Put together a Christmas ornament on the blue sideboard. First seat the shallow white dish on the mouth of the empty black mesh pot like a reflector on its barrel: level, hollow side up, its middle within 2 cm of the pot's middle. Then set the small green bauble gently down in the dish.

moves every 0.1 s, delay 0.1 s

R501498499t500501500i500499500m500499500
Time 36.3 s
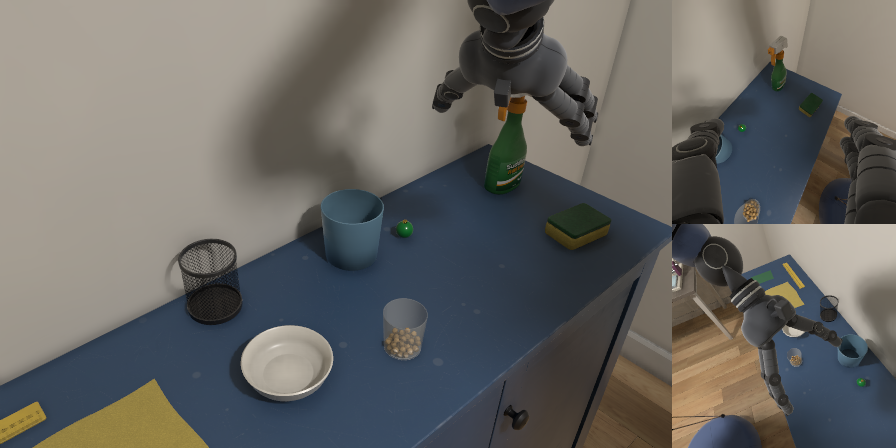C535 R554582431526574562592499462152t500408677i515590678m485590678e602445418

R497500496499497500500t500509500i500491500m500491500
R490502490498493499500t500512500i500488500m500488500
R482505484498488499500t500504502i500498501m500498501e489507502
R475508480497484499500t500513503i500491502m500491502e487510504
R473512479496482498500t500501499i500497499m500497499e488510506
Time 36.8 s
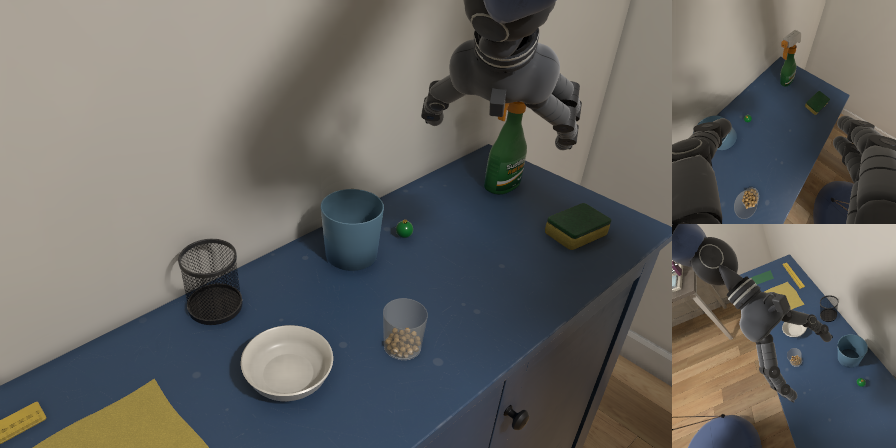C535 R548584426519576563596497474143t500417678i515583679m485583679e600446417

R474514479495481498500t500499498i500499499m500499499
R474515479495481499500t500497497i500502498m500502498
R475516479495481499500t500508501i500494501m500494501
R475517479495481499500t500521503i500484502m500484502
R475518480495481499500t500504501i500497501m500497501
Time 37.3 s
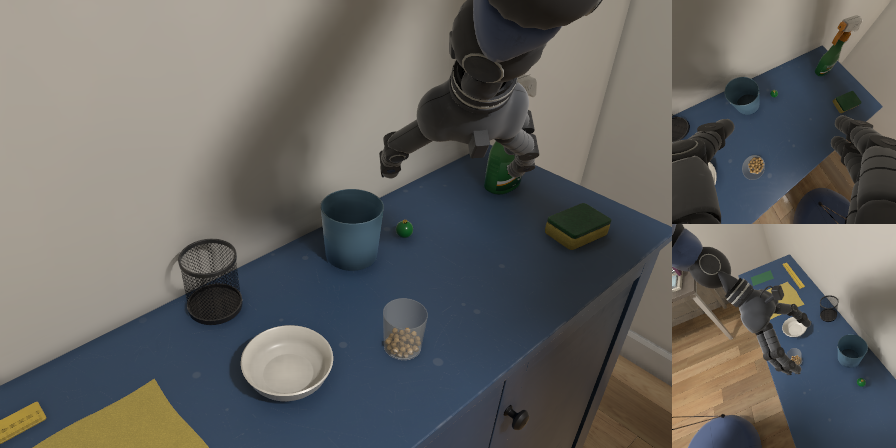C535 R534592416502580560599492508128t500424678i515575679m485575679e592450417

R475518481495482499500t500492498i500506499m500506499
R475518480495481499500i500510498m500510498e493527525
R475519480495481499500e494533532
R476520482494481499500e495528526
R476519482495481499500e495522519
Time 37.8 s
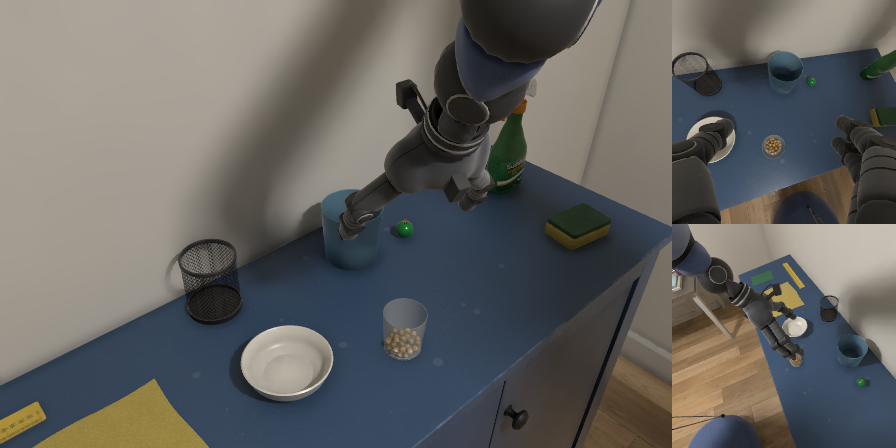C535 R519603406486585551591490541134t500421677i515578678m485578678e586460423

R476519481495481500500e495533527
R476520481495481500500e496538531
R475521483495481499500e497534526
R476522484495481499500
R476522484495481499500
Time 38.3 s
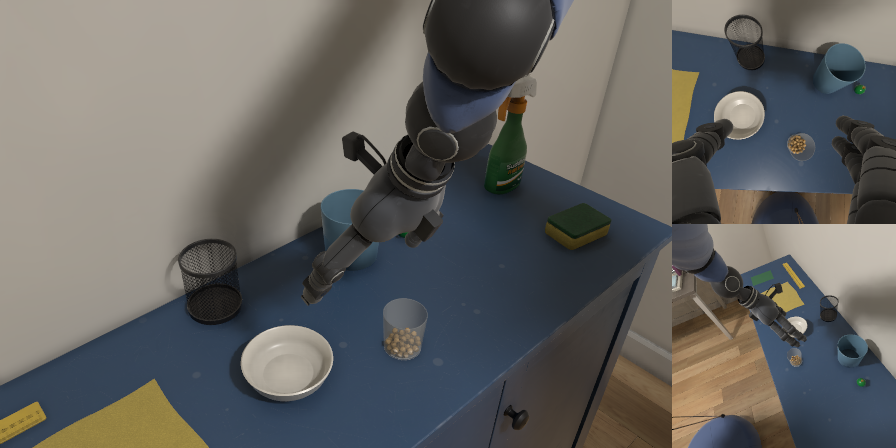C535 R506615396474589537571491570135t500420677i515578678m485578678e582473432

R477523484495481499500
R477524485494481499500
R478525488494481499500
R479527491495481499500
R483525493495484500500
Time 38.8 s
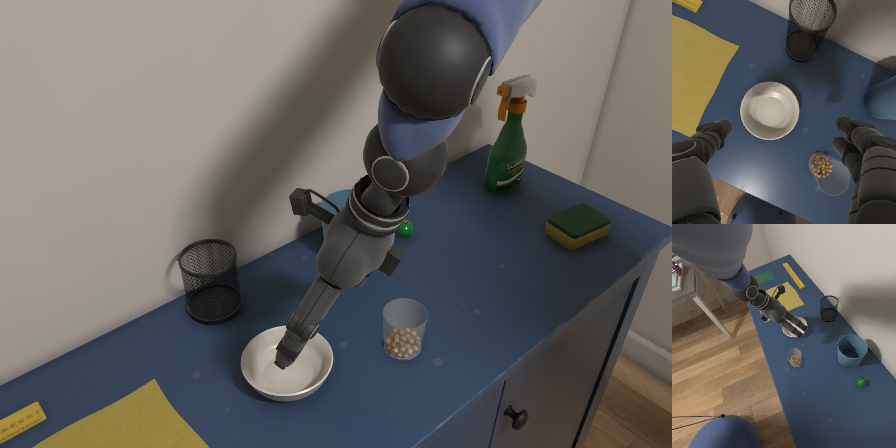C535 R493629389468593519543496590135t500420677i515578678m485578678e579485438

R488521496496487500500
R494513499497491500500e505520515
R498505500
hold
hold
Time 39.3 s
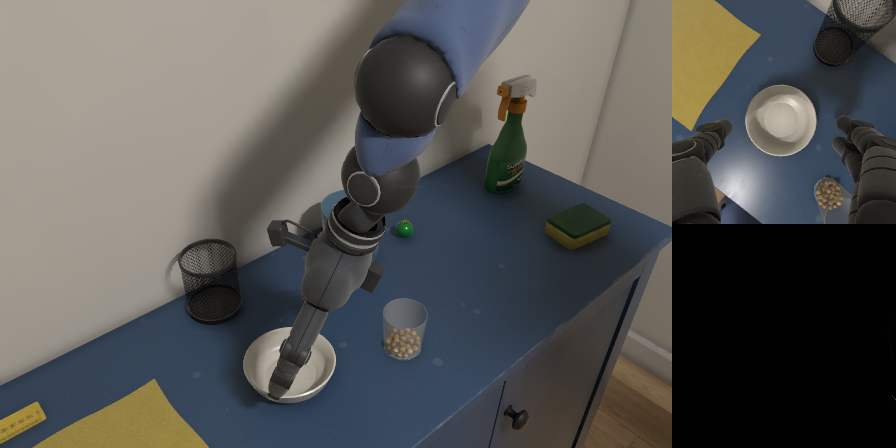C535 R488637387467594510527500596135t500420677i515578678m485578678e579493443

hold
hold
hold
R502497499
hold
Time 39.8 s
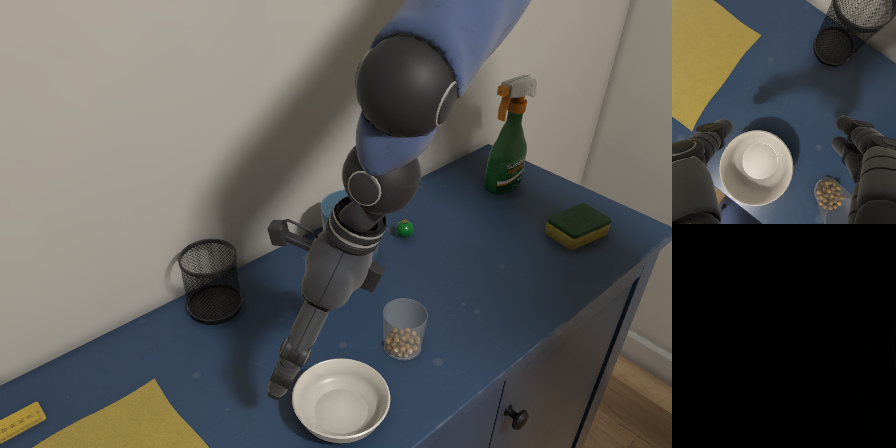C535 R488637387467594509528500596135t500420677i515578678m485578678e579493443

hold
hold
R508497493500497500500
R516496486500494500500
R526495479500491500500
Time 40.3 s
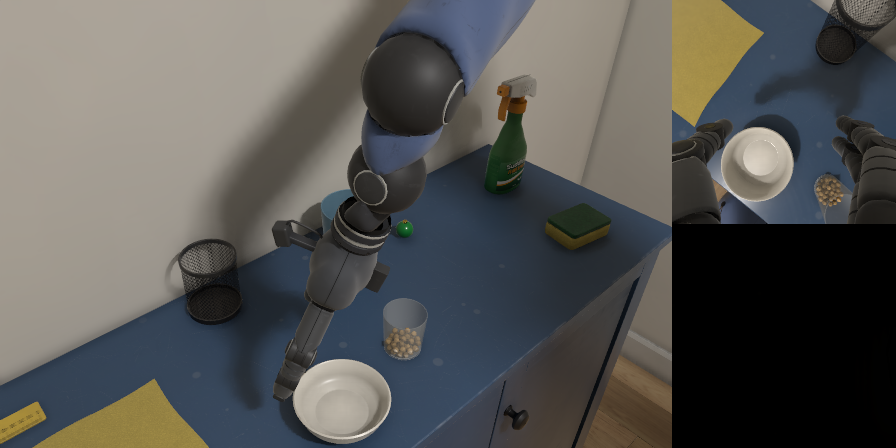C535 R490636386467594508525500597135t500420677i515578678m485578678e580493443

R531496474500488500500
R530499475500488499500
R524502479500490499500e504506506
R513508486500494499500
R503514492499497500500
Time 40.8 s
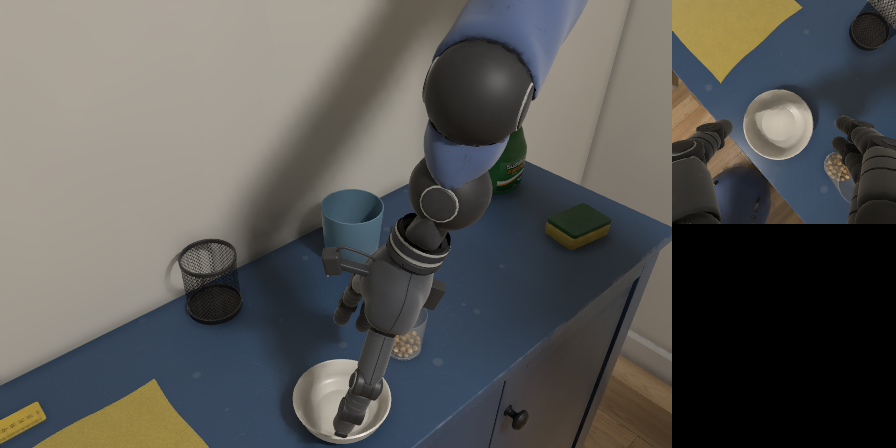C535 R504637375466594503506499600135t500420677i515578678m485578678e583492445

R496521496499498500500
R493523499t500506500i500496500m500496500
R494520500500500500500t500514500i500488500m500488500
R496512500t500512500i500488500m500488500
R499505499t500508500i500488500m500488500
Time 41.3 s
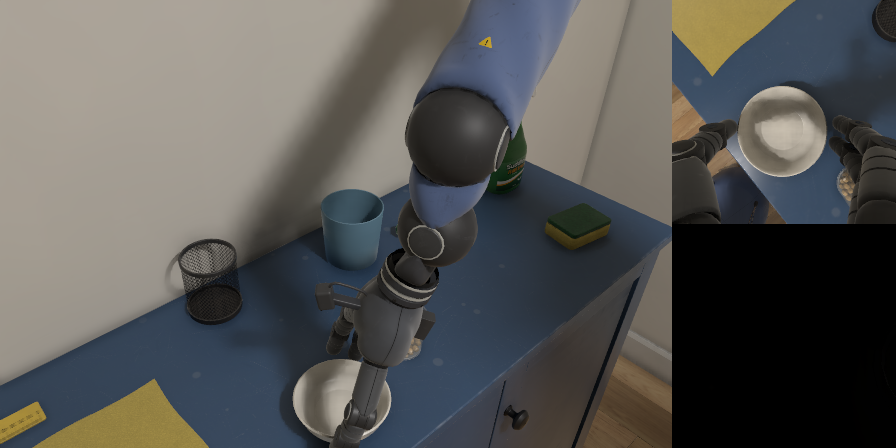C535 R501648374467594502504500600119t500429677i515571678m485571678e577498444

Ri500488500m500488500
Rt500492500i500499500m500497500
Rt500497501i500499501m500501500
Rt500503502i500498501m500501501
Rt500511501i500490500m500492500
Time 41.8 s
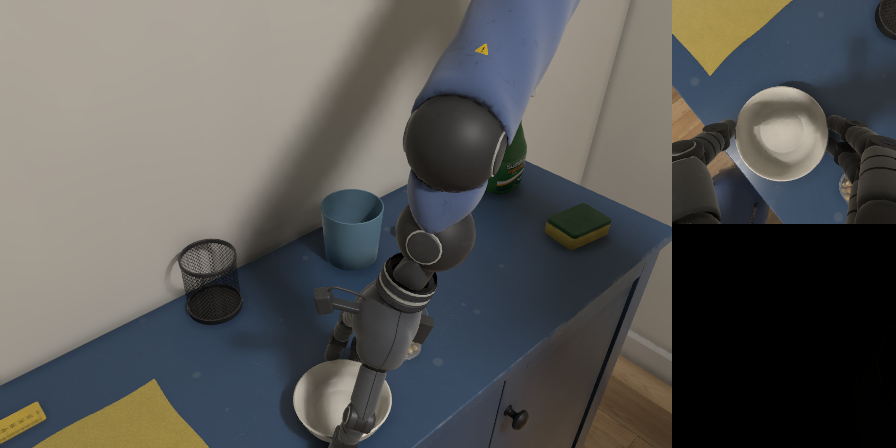C535 R501649374466594501504500600114t500427677i515565678m485563678e576499444

hold
Rt500508500i500490500
R501497499t500509500
R501492499
R500484500
R498472502500502500500e512490504
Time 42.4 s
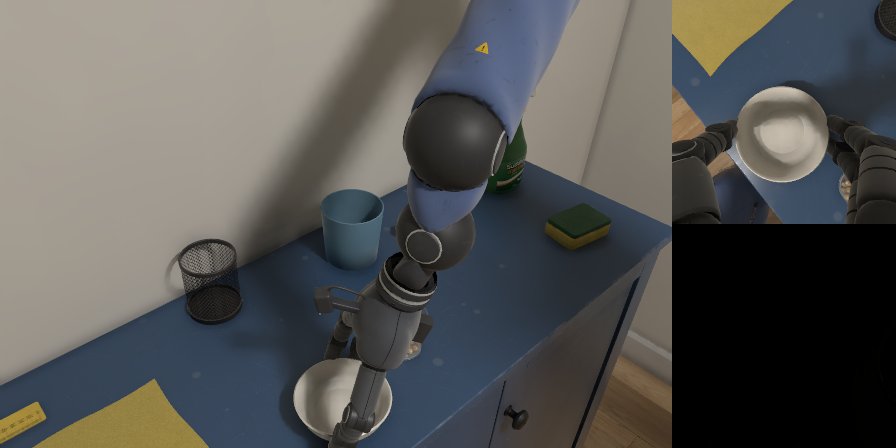C535 R501648374466594501504500600108t500430677i515563678m485560678e576498444

R494463505500504500500e515485503
R487458511500507500500e515482501
R480459517501509500500e512483499
R474465524501511499500
R470472529501512499500
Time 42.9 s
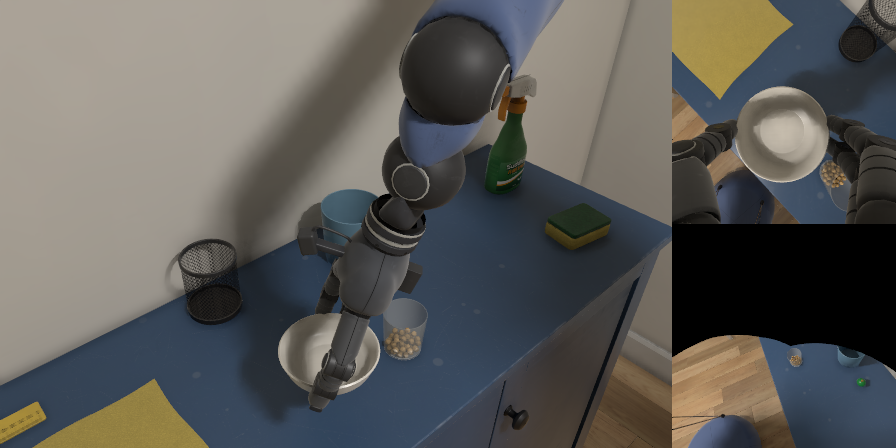C535 R496630379466594504514500599108t500430677i515563678m485560678e584489444

R467478532500512500500
R465481533501511500500
R465485534501511500500e491502495
R465488534501511501500
R465492535501512501500
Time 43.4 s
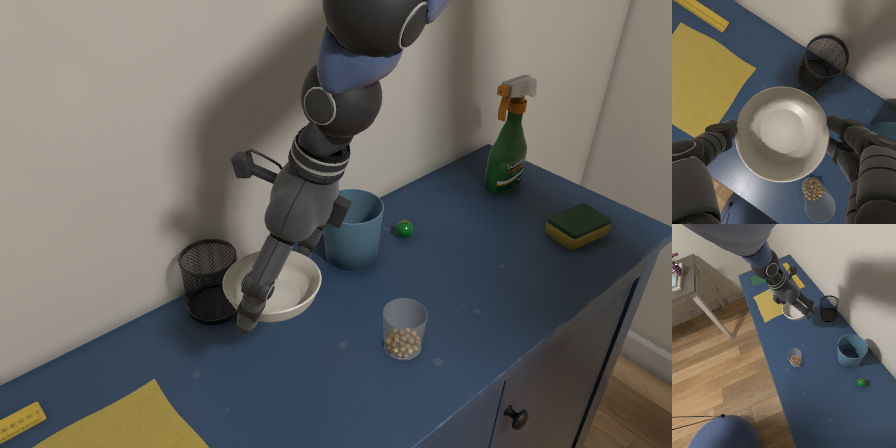C535 R478619396469595511534500594108t500430677i515563678m485560678e583485442

R463493535501512501500
R465496532501511501500
R470499529501509501500e482512493
R478501522501505501500
R487504514
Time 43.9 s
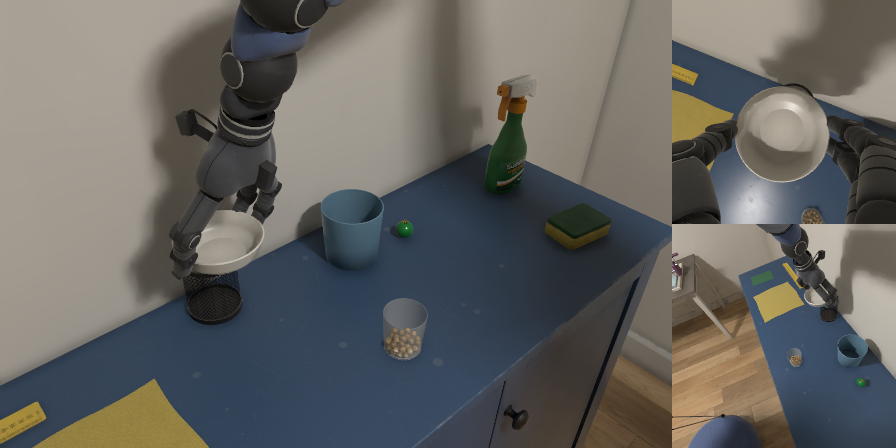C535 R459617414472594517552500585108t500430677i515563678m485560678e575488437

R495502506
hold
R501498498
hold
hold
